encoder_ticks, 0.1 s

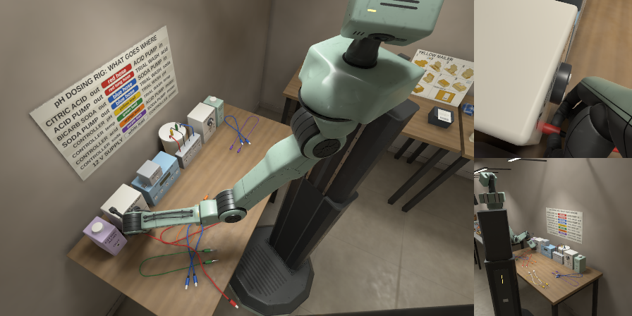R joints 27 27 64 -21 -85 140, 598 -350 900, 51 -17 -84, -82 -38 -42, 0, tips 20 42 128, 25 69 130, 8 54 76, -14 52 67. Torso joints 806. Base. Camera 521 246 1976, -38 -49 -78, -81 58 3
2351,2351,2772,1807,1075,3647,0,20,42,128,25,69,130,8,54,76,-14,52,67,806,0,0,2048

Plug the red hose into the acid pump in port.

2359,2376,2738,1806,1093,3641,0,26,61,118,29,49,118,8,54,76,-14,52,67,806,0,0,2048
